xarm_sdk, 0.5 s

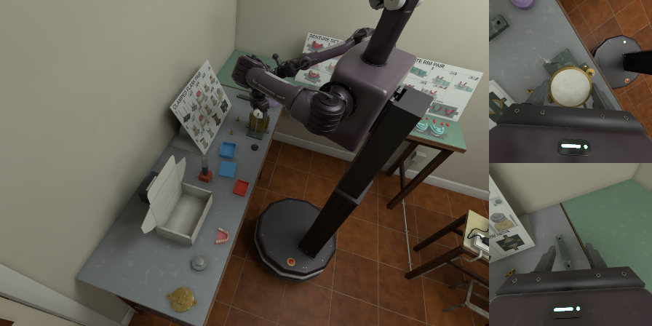R 619 -283 157, 76 4 -64, 5 -100 0, 59. L 469 -80 113, -7 -19 -98, -95 31 0, 79. Base. Camera -90 845 1039, 35 -52 -78, -77 -64 8
right.set_servo_cartesian([619.2, -283.0, 157.1, -179.9, -49.8, 3.0])
right.set_gripper_position(452)
left.set_servo_cartesian([469.4, -79.9, 113.4, 179.8, -11.8, -107.8])
left.set_gripper_position(611)
base.move(0.0, 0.0, 0.0)

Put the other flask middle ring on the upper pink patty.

right.set_servo_cartesian([619.1, -282.9, 157.2, -180.0, -49.8, 3.1])
left.set_servo_cartesian([469.2, -79.9, 111.5, 179.9, -11.9, -107.8])
left.set_gripper_position(534)
